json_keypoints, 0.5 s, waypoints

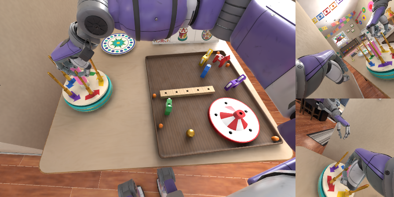R 498 113 902, 4 10 -99, 41 91 11, 0, tips 17 35 106, 19 54 108, 6 45 64, -11 43 56. L 518 362 909, 43 -24 -87, -76 42 -50, 10, tips 15 -34 125, 21 -60 126, 4 -59 125, -12 -60 122. Base. Head -18 59. Camera 175 -21 1203, 48 -16 -86, -31 -95 0
{"right": {"points": [493.8, 100.8, 1021.4, 494.2, 104.0, 901.0, 502.4, 122.2, 903.2], "thumb": [17.4, 34.8, 106.2], "index": [18.9, 53.6, 108.0], "middle": [6.2, 44.8, 63.7], "ring": [-10.6, 42.5, 56.3]}, "left": {"points": [466.4, 391.5, 1012.8, 507.1, 368.7, 901.2, 529.9, 355.9, 916.3], "thumb": [14.7, -34.2, 124.5], "index": [21.0, -59.5, 125.7], "middle": [4.1, -59.3, 125.0], "ring": [-12.4, -60.3, 121.7]}, "base": [0.0, 0.0, 0.000], "head": [-0.318, 1.036]}

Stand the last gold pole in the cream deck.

{"right": {"points": [493.8, 100.8, 1022.4, 492.5, 100.5, 901.6, 504.0, 125.8, 904.6], "thumb": [17.8, 27.6, 106.8], "index": [18.4, 61.8, 108.2], "middle": [6.2, 44.3, 65.7], "ring": [-10.6, 42.0, 58.2]}, "left": {"points": [466.3, 391.5, 1012.8, 506.9, 368.7, 901.2, 530.0, 355.8, 916.3], "thumb": [14.6, -33.9, 124.3], "index": [21.0, -59.7, 125.7], "middle": [4.1, -59.6, 125.0], "ring": [-12.5, -60.7, 121.8]}, "base": [-0.1, -0.1, 0.000]}
